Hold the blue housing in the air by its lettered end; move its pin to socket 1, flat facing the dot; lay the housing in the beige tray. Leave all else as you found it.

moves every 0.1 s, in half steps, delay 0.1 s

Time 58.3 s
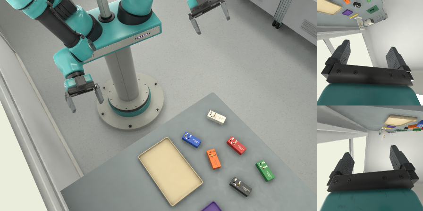C559 R427696365541534416581528551094 L540653415534543417588455513094

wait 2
L500500497502502499500
L499500493502504496500
L497500487502506493500
L496500482504510492500
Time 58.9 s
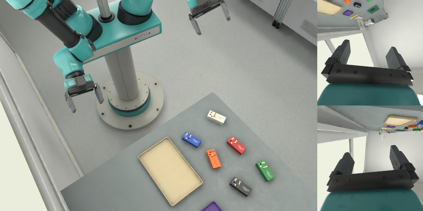C559 R427696365541534416581528551094 L540653413533543416587452510094

L497500477505512491500
L498500471506514488500
L495500468508518484500
L494498464508522481500
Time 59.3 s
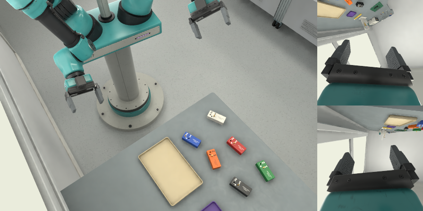C559 R427696365541534416581528551094 L539653408529544415584445500094

L493500459508524478500
L494500457507526477500
L491502453509528475500
L490504449509530473500
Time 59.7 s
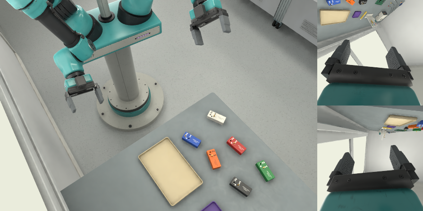C559 R427696365541534416581528551094 L538653399520546413571433481094

L489504447509532470500
L488504446509534467500
L489506445508538465500
L488510443509540463500
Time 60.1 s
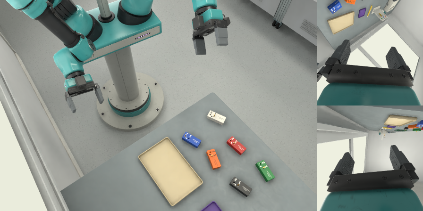C559 R427696365541534416581528551094 L535654387509548413546420461094

L487510442507542461500
L485512443507542461500
L485516443506546459500
L485518443505548458500
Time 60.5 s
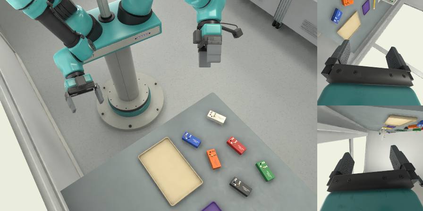C559 R427696365541534416581528551094 L532657375497553415505416447094

L485520443504550456500
L486522447504550456500
L487528449502552455500
L487530452502552455500
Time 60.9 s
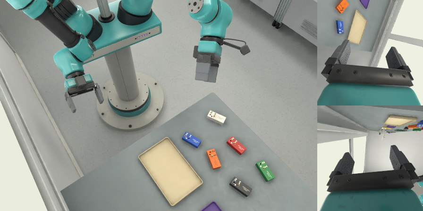C559 R427696365541534416581528551094 L529662362484559421457424451094

L487532452501554453500
L488534456500556454500
L490538459499558457500
L492538461499558457500
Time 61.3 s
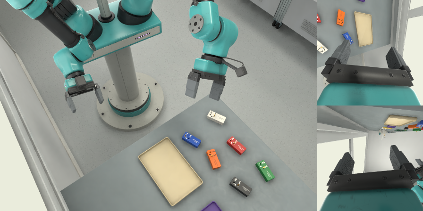C559 R427696365541534416581528551094 L527670351473568432415449483094

L491540463499560457500
L492542468499560460500
L495544471499558463500
L496542475497558464500
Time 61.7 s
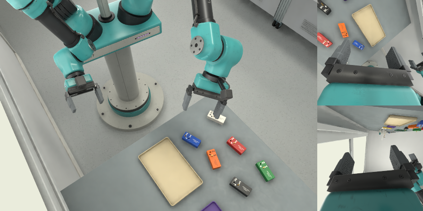C559 R427696365541534416581528551094 L525680344467577446406478525094

L497544477498560466500
L499544480499560467500
L499544483499560467500
L500542487499558470500
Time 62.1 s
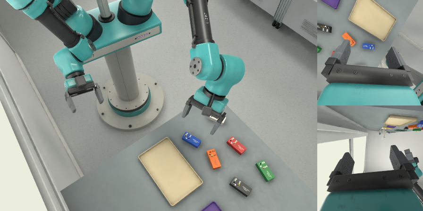C559 R427696365541534416581528551094 L525688340466585459421498561094

L501544489500556474500
L504542492500556477500
L503540495501554479500
L503536498502552480500
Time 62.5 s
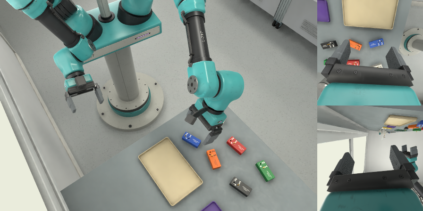C559 R427696365541534416581528551094 L525697338468591473455510589094

L503536498504550482500
L504536499503548485500
L503534500503546488500
L502528503504542489500
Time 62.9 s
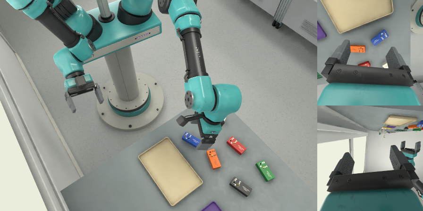C559 R427696365541534416581528551094 L526706338473595489498511599094

L504526505505540491500
L504526505504538492500
L504526505505534493500
L502520506505532493500
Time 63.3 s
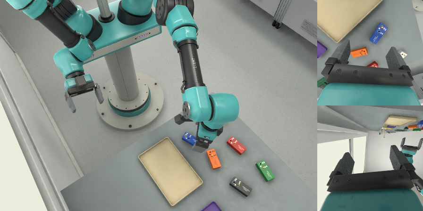C559 R427696365541534416581528551094 L527711339476597498524508597094

L502518506505530493500
L502516506505526496500
L504516505503522498500
L502512506503518498500
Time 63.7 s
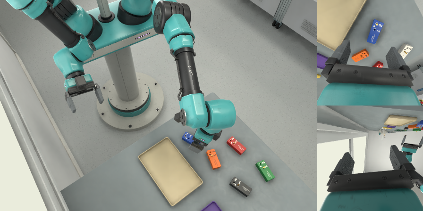C559 R427696365541534416581528551094 L527714340480598506545503589094

L501510504504516499500
L501508502504512499500
L501508502502508499500
L500504503502506499500
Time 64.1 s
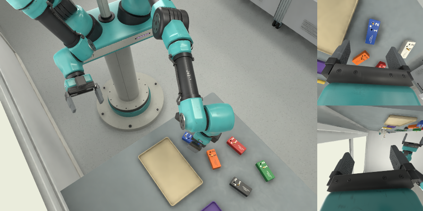C559 R427696365541534416581528551094 L528717341482598511554500584094

L500500503500504500500
L500500500500502500500
hold
hold
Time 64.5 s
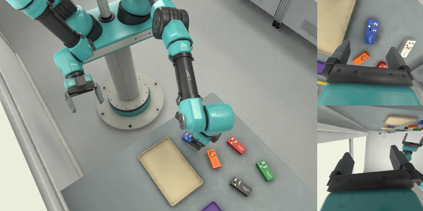C559 R427696365541534416581528551094 L528717341483598512556500583094

L500500500
R500500500495496509460 L498504501500500500460
R500500500481484538460 L498512501500500500460
R500500500468474566460 L497524502500500500460
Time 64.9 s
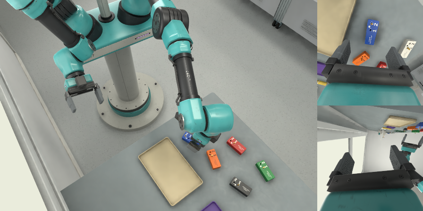C559 R427696365542534416574541553085 L527718341483598512556500583084

R500500500463468575460 L494542505500500500461
R500500500461468577460 L494550505
R500500500463468575460 L497546502
R500500500464468577460 L500536500
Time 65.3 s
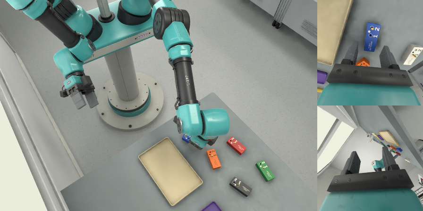C559 R427696365542534416531582548054 L526727342483598512556500583053

R500500500463468578500 L499524498
R500500500468472566500 L499514498
R500500500483484536500 L500506500
R500500500493496511500
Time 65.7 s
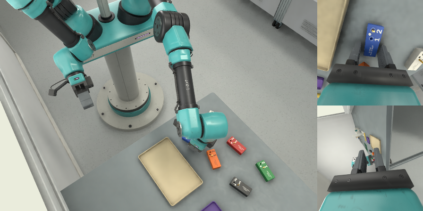C559 R427696365542535416475593526019 L526731342483598512556500583045

hold
hold
L500500500500498500460
L500500500500498500460
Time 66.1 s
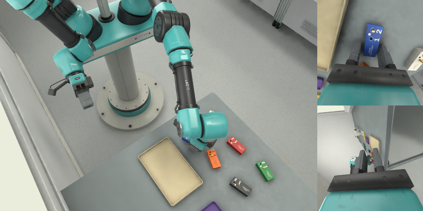C559 R427696365542534416474593525018 L526731342483598512556500583045

L500500500500500500460
hold
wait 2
R502500499 L500498500
R506498498497496500500 L500490500
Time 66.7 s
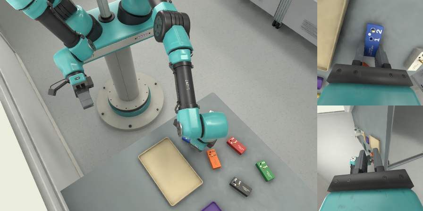C559 R427696365542534416474593525018 L526731342483598512556500583029

R513496497493490501500 L500480500
R522494495487484503500 L498464501
R532492492482478504500 L498452501
R538492490478474502500 L495438504500496503500
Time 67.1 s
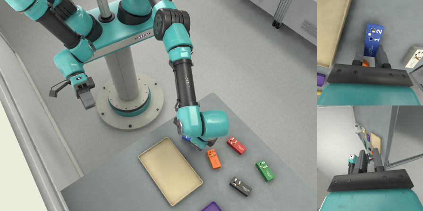C559 R431695364549529418471594516018 L526726342483598512556500583029

R540490489478472502500 L491434507498490507500
R541490490477470503500 L486426514497484510500
R541490490477470503500 L481426518497480512500
R541490490476472501500 L476432521495476517500
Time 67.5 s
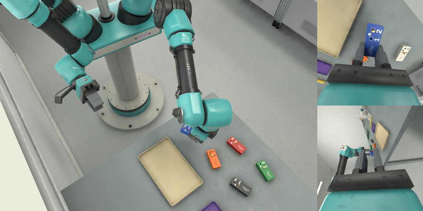C559 R439693362563518425468595496018 L524713344478597509550503587029

R541490493476472501500 L475442523495474517500
R541490493477470503500 L478452520497474515500
R539490492477470503500 L480462516496480514500
R539490492477470503500 L486474511497486510500
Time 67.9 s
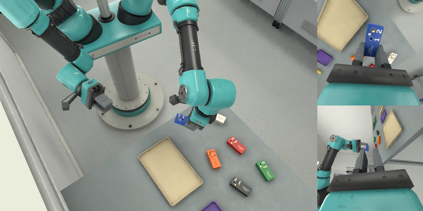C559 R448691360578507438470591472018 L519700348466594500532511594029

R539490492478472502500 L492486506499492506500
R539492492478472502500 L497496502500496503500
R538492493477472503500
R538492493477470503500
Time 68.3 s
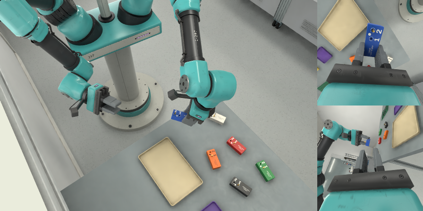C559 R458689358591499458477583449018 L517696350462592496524514596029

R539492495477470503500
R538492493476472501500
R538492493476472501500
R538494493477470503500
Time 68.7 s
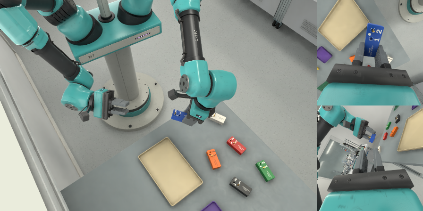C559 R467687357598495479489571431018 L517696350462592496524514596029

R536494494477470503500
R536494494478472502500
R535492493478472502500
R535492493477472503500
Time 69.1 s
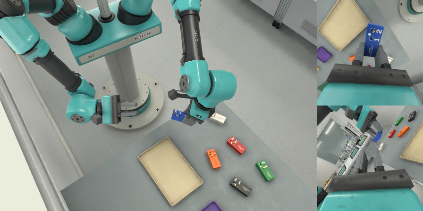C559 R475686356600495502505558419018 L517696350462592496524514596029

R535496493477472503500
R536494494477472503500
R537496491477470503500
R535494493477470503500
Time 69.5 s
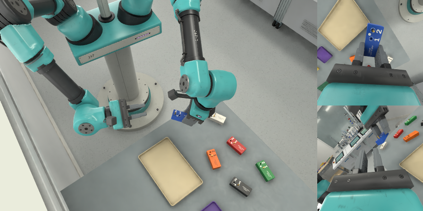C559 R482685355598499522520545413018 L517696350462592496524514596029

R535496493477472503500
R535494493478472502500
R535496493478472502500
R535494493477472503500
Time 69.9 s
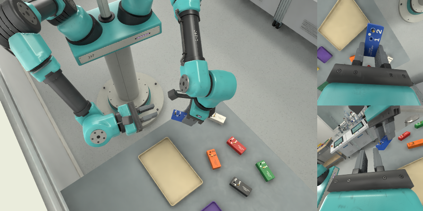C559 R491683353589508545541529413018 L517696350462592496524514596029

R534496491477472503500
R532496492478472502500
R532496492478472502500
R532496492480474503500
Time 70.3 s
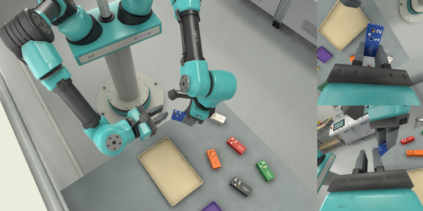C559 R498683351579518559556517419018 L517696350462592496524514596029

R525498493481478502500
R518498496487484500500
R512498498493492501500
R506498498
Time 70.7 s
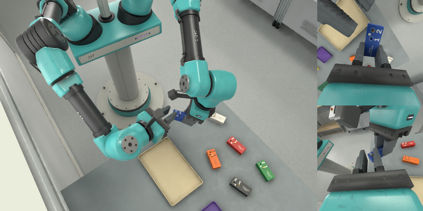C559 R503682350567528568570507429018 L517696350462592496524514596029

hold
hold
R502502503502498499496
R506506508
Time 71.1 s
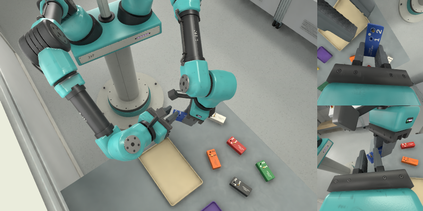C559 R504682350567529568570507429018 L517696350462592496524514596029

R511508514
R512510518
R514512517500498500500
R512510516
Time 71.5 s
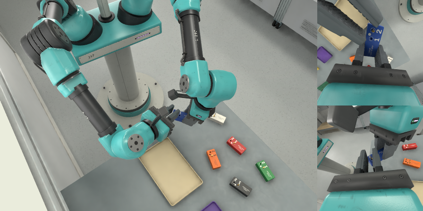C559 R506683353567528569571507429014 L517696350462592496524514596029

R509506511
R505502506
hold
hold
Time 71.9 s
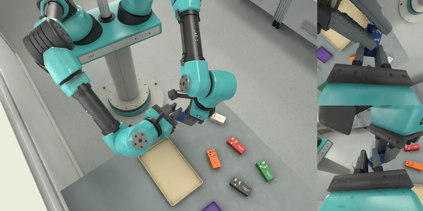C559 R508685355566528570571507430014 L517696350462592496524514596029

hold
R500500500500500500486
hold
hold
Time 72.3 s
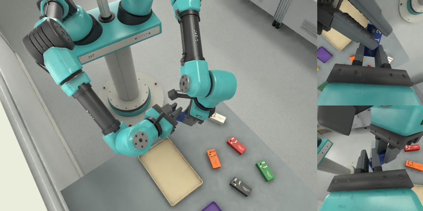C559 R508685355566528570571507430003 L517696350462592496524514596029

hold
R500498500
R500496500
R503492500
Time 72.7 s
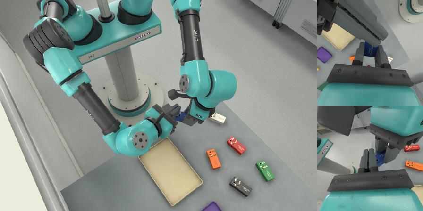C559 R508685355566528570571507430001 L517696350462592496524514596029

R503488500
R504484502
R502484503
R501486502
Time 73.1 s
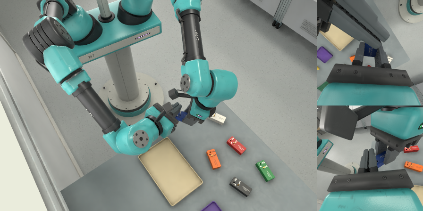C559 R509682355566528570571507430001 L517696350461592496524514596029

R500492500
L500498500
R500498500
hold
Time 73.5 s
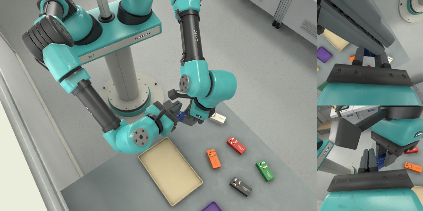C559 R509681355566528570571507430001 L517696350462592496524514596029

hold
hold
R502500499500504500500 L500500503501494502500
R502500499500510500500 L501500504503488500500
R502500499497516500500 L502500509504478502500
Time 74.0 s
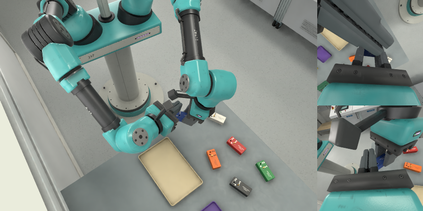C559 R509681355568528568570507429001 L517696350462592495521513597029

R503502498494522499500 L499502511505470503500
R505500496495526497500 L498500514505466503500
R503500498495526497500 L498500514508464504500
R504500499493526498500 L497500512508464504500
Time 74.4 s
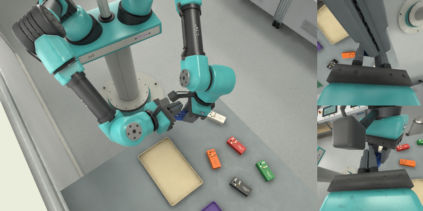C559 R510681355579528555557503418001 L517696353461592490498510600029

R504502499494526499500 L496500511505466503500
R503500500496526498500 L496498514505464503500
R503500500495526497500 L494500515508464504500
R503500500493526498500 L492498512508466504500
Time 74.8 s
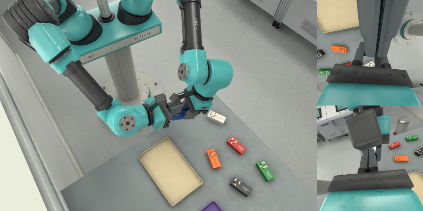C559 R510681355588529538540499408001 L516696356462591484471504595029

R500500500494526499500 L492500512507466502500
R501500502496526498500 L492498512507464502500
R502500503495526497500 L490498510505464503500
R501502502493526498500 L490498510507464505500
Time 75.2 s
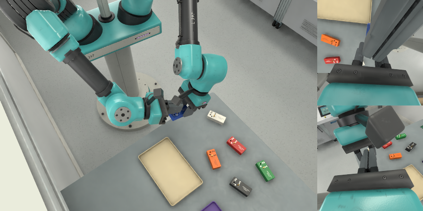C559 R511681355595527516518494402001 L514696358465591479443498582029

R501500502494526499500 L489500509508466504500
R500500503496526498500 L489500509507466502500
R500498503496524498500 L489496509505468503500
R498500501496520498500 L491496505504474502500
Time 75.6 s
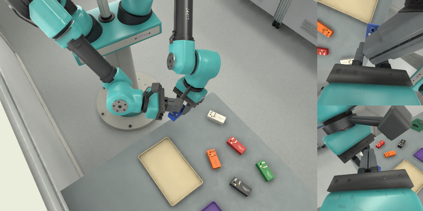C559 R511681355596526499501490400001 L512696360469592475426493567029

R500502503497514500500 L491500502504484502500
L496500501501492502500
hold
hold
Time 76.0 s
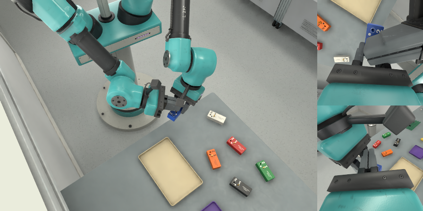C559 R511681355596526490493489401001 L510696361470592474419490558029

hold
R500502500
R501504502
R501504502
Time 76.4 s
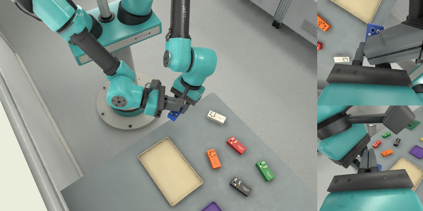C559 R511681355596526490493489401001 L510696361470592474419490558029

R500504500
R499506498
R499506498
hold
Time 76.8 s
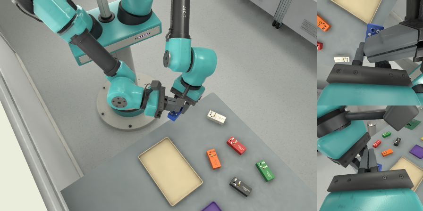C559 R511682355596526490493489401001 L510696361470592474419490558029

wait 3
R501498502
R501494502
R501492502
R500494500
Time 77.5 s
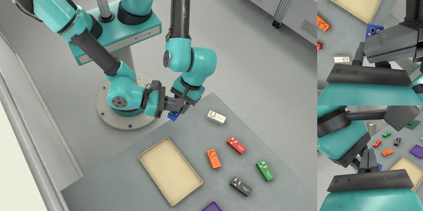C559 R511682356596526490493489401001 L510696361470592474419490558029

R500496500
hold
hold
hold
R500500500499500498500
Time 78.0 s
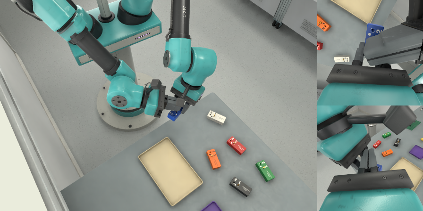C559 R511681356596526490493489401001 L510696361470592474419490558029

R502502499
R502504499
R500504500
R498506501
